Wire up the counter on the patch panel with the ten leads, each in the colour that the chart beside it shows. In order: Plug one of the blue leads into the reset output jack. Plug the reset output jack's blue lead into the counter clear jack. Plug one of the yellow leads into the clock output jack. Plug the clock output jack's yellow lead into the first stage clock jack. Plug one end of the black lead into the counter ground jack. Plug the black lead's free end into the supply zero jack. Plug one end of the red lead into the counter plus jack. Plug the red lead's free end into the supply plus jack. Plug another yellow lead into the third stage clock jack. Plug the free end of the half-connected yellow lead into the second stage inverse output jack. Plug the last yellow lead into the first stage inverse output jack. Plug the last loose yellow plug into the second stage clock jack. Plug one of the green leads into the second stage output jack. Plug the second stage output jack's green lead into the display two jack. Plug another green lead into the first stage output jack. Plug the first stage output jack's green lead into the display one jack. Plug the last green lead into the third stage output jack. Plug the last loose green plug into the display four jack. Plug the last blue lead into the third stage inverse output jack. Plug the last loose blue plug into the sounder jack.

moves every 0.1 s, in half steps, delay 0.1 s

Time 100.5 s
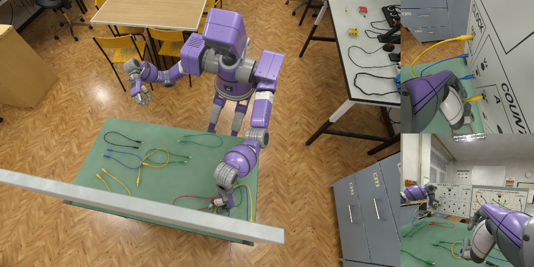C560 R425697412547575454481458411010t518529606i518565608m506543574r490540566e439728488 L506715280436568464425436513005t517468606i518438608m506457573r490460566e558697355

Li500505500
Li500505500
Lt500499500i500505500
Lt501498500i501505500
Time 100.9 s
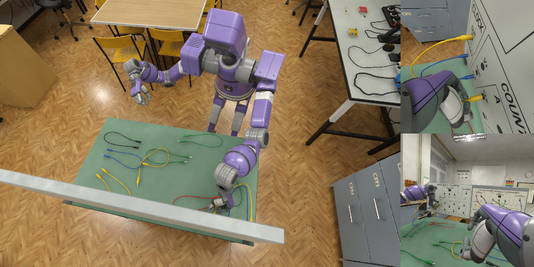C560 R425697412547575454481458411010t518529606i518565608m506543574r490540566e439728488 L506715280436568464425436513000t517464606i519444608m506457574r490460566e558697355

Lt500497500i500500499
Lt501495497i501506496m500500499r500500499
Lt502488493i503513492m500500497r500500497
Lt503484490i504518489
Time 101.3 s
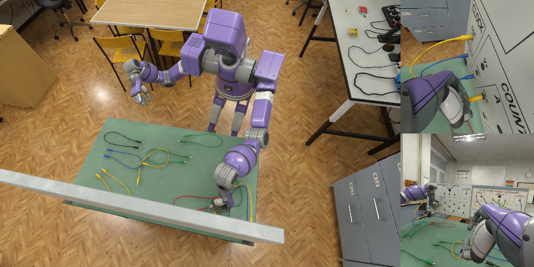C560 R425697412547575454481458411010t518529606i518565608m506543574r490540566e439728488 L506715280436568464425436513000t518462606i519446608m506457574r490460565e558697355

L499500494t502485490m500500497r500500497
L498500487t502484490m500500497r500500497
L496500482m500500497
L495500476m500500497r500500497
